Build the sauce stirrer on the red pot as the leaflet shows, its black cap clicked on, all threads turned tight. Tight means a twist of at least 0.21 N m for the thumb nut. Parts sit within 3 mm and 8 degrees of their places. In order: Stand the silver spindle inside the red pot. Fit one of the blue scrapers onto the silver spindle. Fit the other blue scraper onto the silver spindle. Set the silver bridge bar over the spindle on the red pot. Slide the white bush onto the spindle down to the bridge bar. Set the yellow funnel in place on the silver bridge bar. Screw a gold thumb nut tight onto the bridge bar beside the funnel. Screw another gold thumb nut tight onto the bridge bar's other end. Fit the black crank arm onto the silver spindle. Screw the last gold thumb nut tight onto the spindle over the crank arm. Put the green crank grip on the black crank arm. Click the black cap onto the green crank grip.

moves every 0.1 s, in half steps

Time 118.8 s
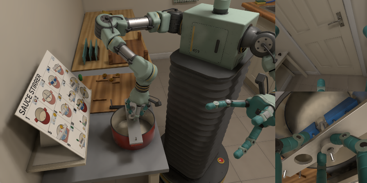C538 R494666419480598496415480452038t500469647i521514646m480513644e464580471 L559598337412507453453493588142t500582647i571459647m429459647e659644371

Ri484501493m515501493
Ri485501493m514501494
Ri486500494m513501495
Ri487500495m512501496
Ri488500496m511500497
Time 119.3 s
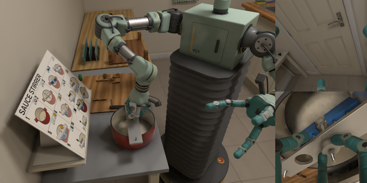C538 R494666419480598496415480452040t500469647i521515644m479515644e464580471 L559598337412507453453493588142t500582647i571459647m429459647e659644371

Ri489500497m510500498
Ri490500497m509501498
Ri491500498m508501499
R498498502i492500498m507501499
Ri493500499m506500499
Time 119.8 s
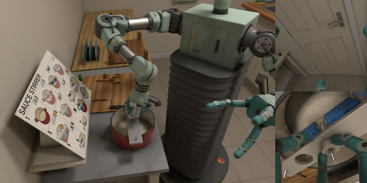C538 R494666419480598496415480452040t500469647i521515645m478516645e464580471 L559598337412507453453493588142t500582647i571459647m429459647e659644371

Ri494501499m505500499
Ri495501499m504500499
Ri496501500m503501500
Ri497501500m503501500
Ri498501500m502501500
Ri499501500m501501500
Ri500501500m500501500
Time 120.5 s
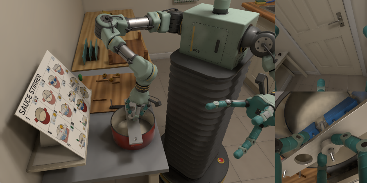C538 R494666419480598495415480452041t500469647i522515646m477515646e464580471 L559598337412507453453493588142t500582647i571459647m429459647e659644371

Rt500498500i503502501m497502501
Rt500493500i509506501m491506501
R500498504t500493500i511506501m490505501
Ri508503500m492503500
Ri504500500m496500500
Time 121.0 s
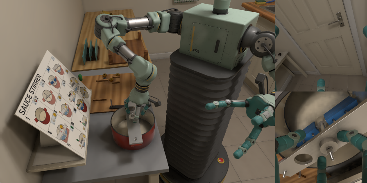C538 R493666419480598496415480452060t500462647i532521647m468520647e464580471 L559598337412507453453493588142t500582647i571459647m429459647e659644371

Ri502499500
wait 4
R500484502
R500466502
R500444502
R500430506
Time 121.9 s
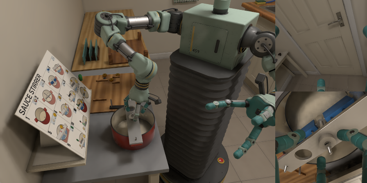C538 R494663419480598495415480452061t500461647i533520647m467520647e464576472 L559598337412507453453493588142t500582647i571459647m429459647e659644371

R497428512498506498500
R493436522496512498500
R487452539492522497500
R479468553488532495500
R476480564484538493500
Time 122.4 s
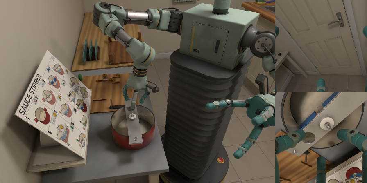C538 R492649424481598493409480463061t500461647i533520647m467520647e462569481 L559598337412507453453493588142t500582647i571459647m429459647e659644371

R474486568483542491500
R475488570483542491500
R475488570483544491500
R474488568483544491500
R472488564485544489500
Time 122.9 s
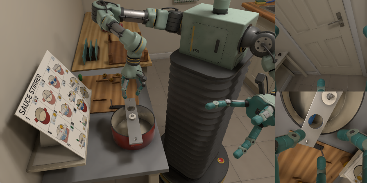C538 R486647439484598486401483497061t500461647i533520647m467520647e456573503 L559598337412507453453493588142t500582647i571459647m429459647e659644371

R468490562485542489500
R466490562485542489500
R464492560485542489500
R460492559487542487500
R460494559487542487500
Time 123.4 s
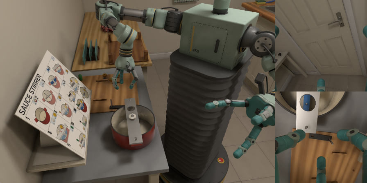C538 R479645450487597480404492527061t500461647i533520647m467520647e457578527 L559598337412507453453493588142t500582647i571459647m429459647e659644371

R460496559487542487500
R464500560487542485500
R468502562487542485500
R470504560487542485500
R470504556487542485500
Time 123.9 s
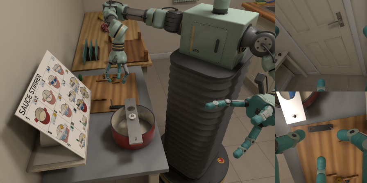C538 R471645463491596474417507556061t500461647i533520647m467520647e463585549 L558598337412507453453493588142t500582647i571459647m429459647e659644371

R467508554487542483500
R463510551487542483500
R459512549489542483500
R455514545489542483500
R451516541489542481500
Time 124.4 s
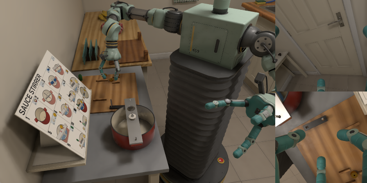C538 R462648475494594467444524579061t500461647i533520647m467520647e472590565 L558598337412507453453493588142t500582647i571459647m429459647e659644371

R446518538489540481500
R444520538491540481500
R444520536491540481500
R444520536491540479500
R444522536491540479500
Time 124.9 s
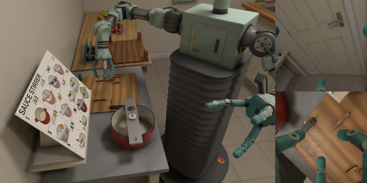C538 R449653483498592461475537589061t500461647i533520647m467520647e477592571 L558598337412507453453493588142t500582647i571459647m429459647e659644371

R444522536491540479500
R442522536491540479500
R442522536490540477500
R442522536490540477500
R444522534492540476500
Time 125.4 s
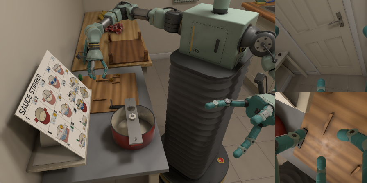C538 R436658490501589454510545589061t500461647i533520647m467520647e478592572 L558598337412507453453493588142t500582647i571459647m429459647e659644371

R446522532492540476500
R447524523492538476500
R451526515492538474500
R454530503492538474500
R460532495494538474500
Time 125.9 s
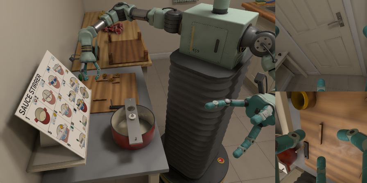C538 R424665495504586449544545578061t500461647i533520647m467520647e474593567 L558598337412507453453493588142t500582647i571459647m429459647e659644371

R463536480494536474500
R468538472494536472500e458502443
R469540462494536472500e458504435
R471540458494536474500e459508433
R471538456495530478500
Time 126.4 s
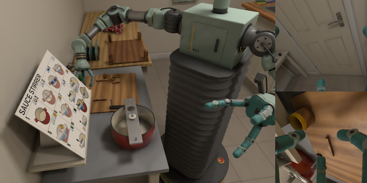C538 R417673488507582443572535560061t500461647i533520647m467519647e466594555 L558598337412507453453493588142t500582647i571459647m429459647e659644371

R473534458497524482500
R473526456497514488500
R477518457
R484510471
hold
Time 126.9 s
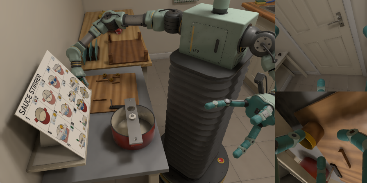C538 R411680479509580441581529551061t500461647i533520647m467519647e461598542 L558598337412507453453493588142t500582647i571459647m429459647e659644371

hold
hold
hold
hold
R504496498
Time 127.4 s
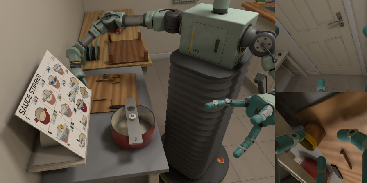C538 R410680479508580441581530551061t500461647i533520647m467519647e460598542 L558598337412507453453493588142t500582647i571459647m429459647e659644371

hold
hold
R504494500
hold
hold
hold
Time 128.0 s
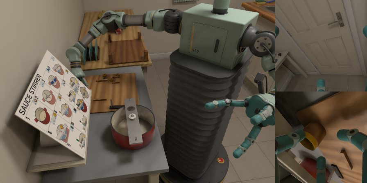C538 R411680478508580441581530551061t500461647i533520647m467519647e460598542 L558598337412507453453493588142t500582647i571459647m429459647e659644371

R502498500
R504502496
R503504492
R503506490
R503506490
R503506492500502502500
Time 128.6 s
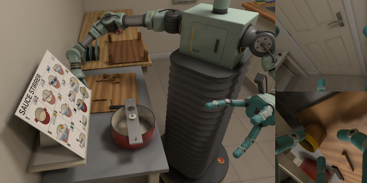C538 R411681477508580441581530551061t500461647i533520647m467519647e460598541 L558598337412507453453493588142t500582647i571459647m429459647e659644371

R503504492
R505504492
R505504492500500500500
R505506490
R503506490
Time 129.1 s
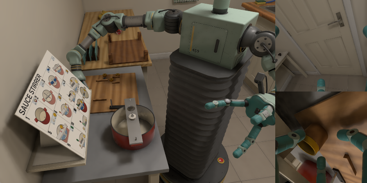C538 R411683475507580441581530551061t500461647i533520647m467519647e460599540 L558598337412507453453493588142t500582647i571459647m429459647e659644371

R503504490
R503502492
R503500492
R503500492
R503498492
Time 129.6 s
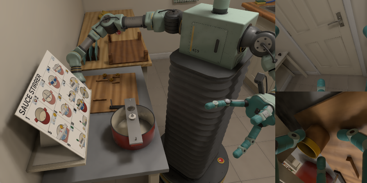C538 R411684473507580441581530551061t500461647i533520647m467519647e459600538 L558598337412507453453493588142t500582647i571459647m429459647e659644371

hold
hold
hold
Rt500502500i499499500m502499500
Rt500505500i496497500m504497500
Rt500505500m504497500
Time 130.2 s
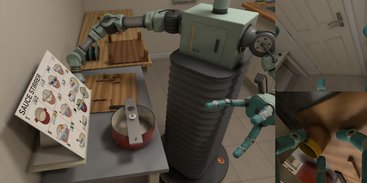C538 R411684472507580441581530551056t500465647i532518647m469518647e459600538 L558598337412507453453493588142t500582647i571459647m429459647e659644371

Rt500505500i496497500m504497500
Rt500501500i499499500m502499500
Rt500506498i493496498m508495497
Rt500511496i487493495m514492494
Rt500513495i485492494m517490493
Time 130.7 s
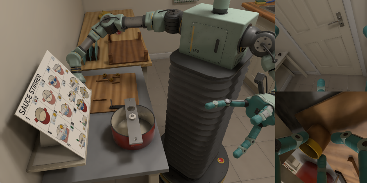C538 R411684472507580441581530551045t500468646i524513645m473518646e459600538 L558598337412507453453493588142t500582647i571459647m429459647e659644371

Rt500512496m514489495
Rt500510497i494497498m514489495
Rt500503501i504502503m506494499
R502500498t500498502i510506505m501497500
Ri511506504m500497500
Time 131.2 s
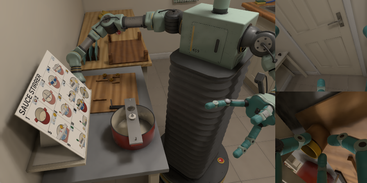C538 R411684472507580441581530551036t500472646i518510644m476517646e459600538 L558598337412507453453493588142t500582647i571459647m429459647e659644371

Rt500498500i508505502m498498500
Rt500497501i506503502m497499501
hold
R502496500t500501500i499500500m500498500
Rt500504498i496498498m503496499
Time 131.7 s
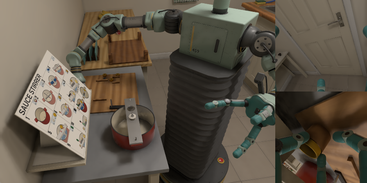C538 R411684472508580441581530551046t500469647i527515647m474516646e459600538 L558598337412507453453493588142t500582647i571459647m429459647e659644371

Rt500504499
Rt500504499i496498499m505496499
hold
R502498500t500501499i499500500m502498499
R504500496t500499500i502501500m499500500
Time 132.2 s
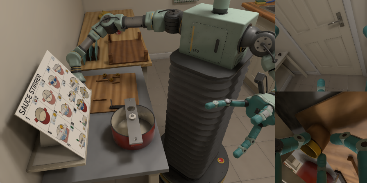C538 R411684472507580441581530551040t500471646i522513645m475516646e459600538 L558598337412507453453493588142t500582647i571459647m429459647e659644371

R504500494t500498500i503502500m498501500
R503500492t500497500i504502500m497502500
R503500490t500495500i505502500m496502500
R505498490t500493500i507504501m493503500
R505496492t500492500i507504501m492502500
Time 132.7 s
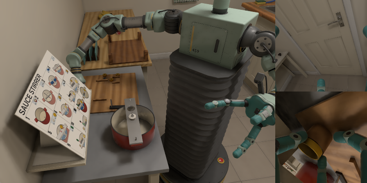C538 R412685471507580441581530551055t500464646i529517645m469520646e459600537 L558598337412507453453493588142t500582647i571459647m429459647e659644371

R504496496t500493501m493501501
Rt500497501i503502501m498500501
Ri502501501
Ri500500501m501499500
Rt500505499i495497499m506497498
Rt500509498i488493497m511494497
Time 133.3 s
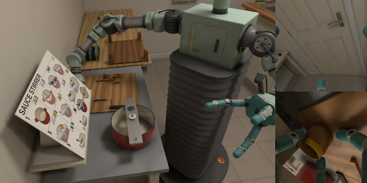C538 R412685470507580441581530551057t500462646i531518646m468519646e459600537 L558598337412507453453493588142t500582647i571459647m429459647e659644371

Rt500514497i483490495m516490495
Rt500513497i485491495m515491496
Rt500514496i489494496m514489495
Rt500514496i494496498m514488495
Rm513487495
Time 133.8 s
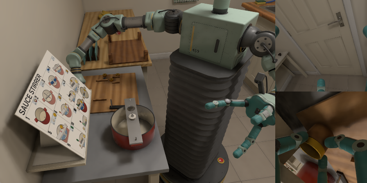C538 R412684470507580441581530551038t500467646i513508641m474519645e459600537 L558598337412507453453493588142t500582647i571459647m429459647e659644371

Rm513486495
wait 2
R502498500t500512497i501501501m511486495
R502494502498500500500
R502492502496500498500t500511497i502501501m510486496
R502488504492500499500i502501501m509486496
R502486502492500499500t500510497i503502501m507486496
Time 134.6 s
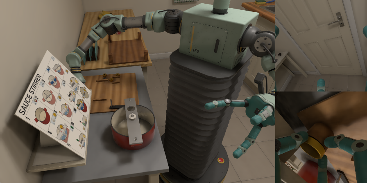C538 R411684470508579440581530550038t500467646i513507641m474519646e459601537 L558598337412507453453493588142t500582647i571459647m429459647e659644371

R502486504492500501500t500509498m507487497
R502486504490500499500i502502501m506487497
R502486504490500499500
R502486504488500499500
R502486504488500499500
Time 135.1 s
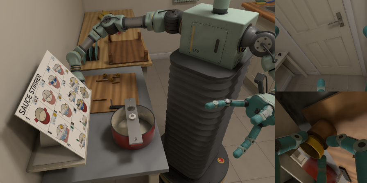C538 R411681471509574433581533548041t500466647i516510643m472518646e460601539 L558598337412507453453493588142t500582647i571459647m429459647e659644371

R502488506486500499500i501500500
R502488506484500497500t500509497
R502490506486500499500
hold
Rt500511497i499499500m509487496
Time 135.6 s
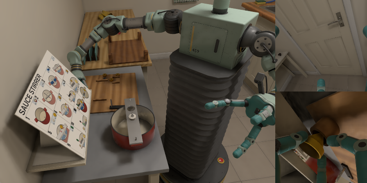C538 R411679472510567426582537544041t500466646i517510643m472518646e461603541 L558598337412507453453493588142t500582647i571459647m429459647e659644371

Rt500512496i497498499m510486495
R502496500i496498499m511485495
Ri498499499
R502496502t500511497m510486495
R502494504i501501500m509486495
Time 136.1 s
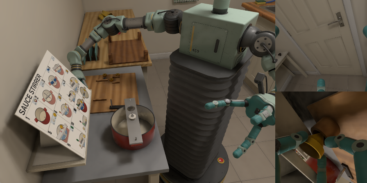C538 R411679472510567426582537544039t500466646i514508642m473518646e461604541 L558598337412507453453493588142t500582647i571459647m429459647e659644371

R503490508t500510497i502501501m508487496
R503488508
R503486508
R502484506
R502486506
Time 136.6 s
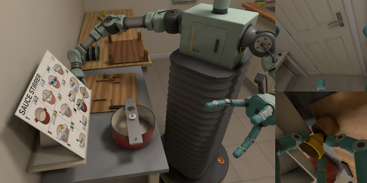C538 R411677473509567426582537544040t500466646i515509642m472518646e461602543 L558598337412507453453493588142t500582647i571459647m429459647e659644371

R502488504
R502492506
R503494508
R501494512
R501496514
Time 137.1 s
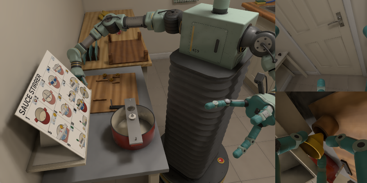C538 R411676475510567426582537544040t500466646i515509642m472518646e461602544 L558598337412507453453493588142t500582647i571459647m429459647e659644371

R501496514
R501496514
R501496514
R501496516
R501496514m507486496
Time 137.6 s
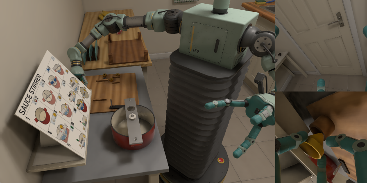C538 R411676478510567426582537544040t500466646i515509642m472518646e462602545 L558598337412507453453493588142t500582647i571459647m429459647e659644371

R501496514
R501496514
R501496514
R501496512t500512497i499500500m509486496
hold
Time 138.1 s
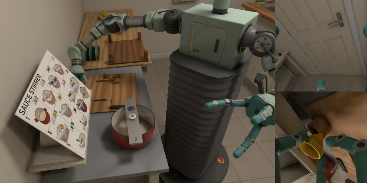C538 R410676481510567426582537544040t500466646i515509642m471517646e462602546 L558598337412507453453493588142t500582647i571459647m429459647e659644371

Rm509486495
Rt500511497
Rt500510497i501501500m508487496
Rt500509498i502501501m508488497
R506496506t500508498i503501501m507489497
R513496515
R522496529
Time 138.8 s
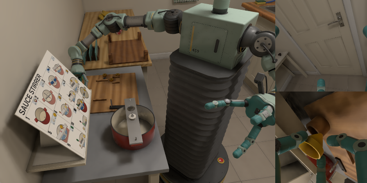C538 R411676482510567426582537544042t500466647i517510643m471517647e463602547 L558598337412507453453493588142t500582647i571459647m429459647e659644371

R531494544m507490497
R540488556502496502500
R544480563505488508500t500509497m508489496
R548468561511480513500
R552460553515472519500
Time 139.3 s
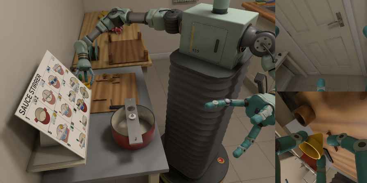C538 R419673495511570430576539552042t500466646i517510643m471517646e469597559 L558598338412507453453493588142t500582647i571459647m429459647e659644371

R560454528517466521500t500510497i499500499m509488495
R566452498517462521500t500511497i497499499m511487495
R572452469517460521500t500512497i497498499m512486495
R573452453515460519500t500513496i496498498m512486494
R575452447515460519500i498499499
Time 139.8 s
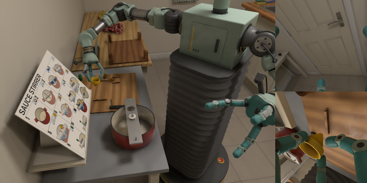C538 R434664492517581444551541575039t500466646i514508642m472517646e475593568 L558598337412507453453493588142t500582647i571459647m429459647e659644371

R575452445515458517500t500512497i500500499m511486495
R575452445515458517500t500511497i501501501m509487496
R575454445515456513500
R575456445515456511500t500510497i502501501
R572460441513456509500m508487496
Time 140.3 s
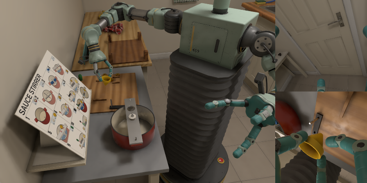C538 R449655482523588458523537590040t500466646i515509642m472517646e473592565 L558598337412507453453493588142t500582647i571459647m429459647e659644371

R570464437513456509500m508488496
R568468433512456507500e455488431 Le498502500
R564474430512456507500
R559480428510454505500t500511497m509487496
R557486424510454501500
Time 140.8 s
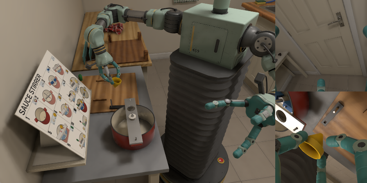C538 R464649466529593477486528595041t500466646i516509642m472517646e463590550 L558598337412507453453493588142t500582647i571459647m429459647e659644371

R555492420510454499500
R551496415508454499500
R548502413508454499500
R546506411508454497500
R544508409508454495500
